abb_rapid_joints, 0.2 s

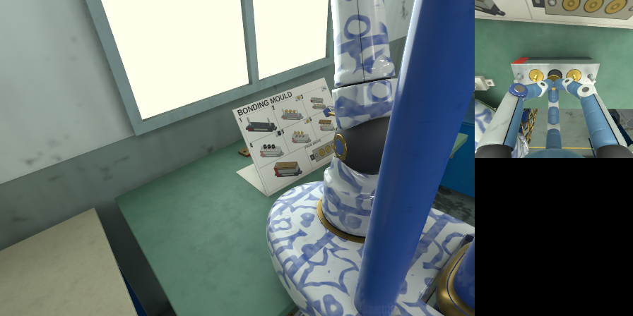R joints 29 22 -29 133 22 30 45, 248 -264 921, 0 2 -100, -50 -86 -2, 3, tips 0 -10 145, 8 4 146, -8 4 145. Torso joints 577. Base. Camera -137 398 1375, 72 -46 -52, -59 -79 -12
MoveAbsJ [29.2,21.7,-28.6,133.3,22.1,30.0,44.6], vmax, fine, tool0;
g_MoveTo 2.6;
Set_thumb [0.0,-9.6,145.3];
Set_index [7.9,4.2,145.6];
Set_middle [-8.4,3.9,145.3];
Set_torso [576.9];
Set_base [0.0,0.0,0.0];

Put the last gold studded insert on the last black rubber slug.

MoveAbsJ [30.6,23.3,-27.3,133.6,23.8,27.9,42.8], vmax, fine, tool0;
g_MoveTo 0.0;
Set_thumb [0.0,-3.2,141.9];
Set_index [-2.2,-1.0,139.7];
Set_middle [1.6,-1.1,139.6];
Set_base [0.1,0.1,0.0];
